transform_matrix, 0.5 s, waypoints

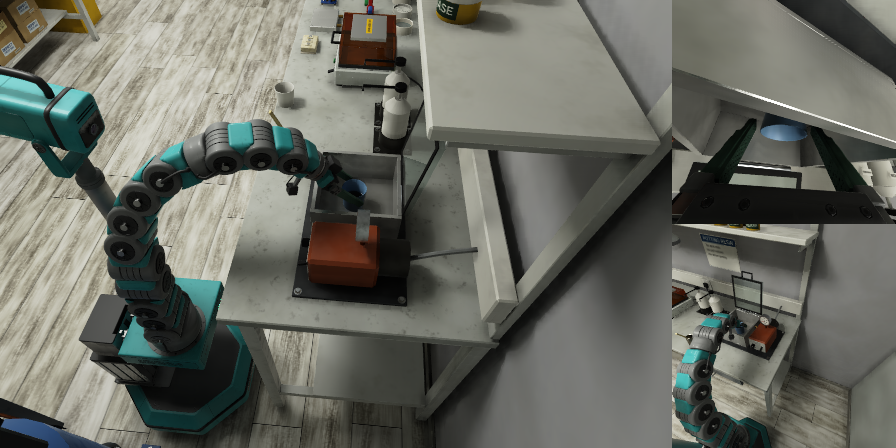R 578 244 926, 61 25 -75, -38 93 0, 80. Camera 584 -464 1715, -4 60 -80, 100 9 1
matrix: -0.697 -0.377 0.610 0.578 -0.285 0.926 0.247 0.244 -0.658 -0.001 -0.753 0.926; gripper: 0.080

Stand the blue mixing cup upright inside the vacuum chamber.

matrix: -0.682 -0.377 0.627 0.511 -0.275 0.926 0.257 0.218 -0.678 0.003 -0.735 1.014
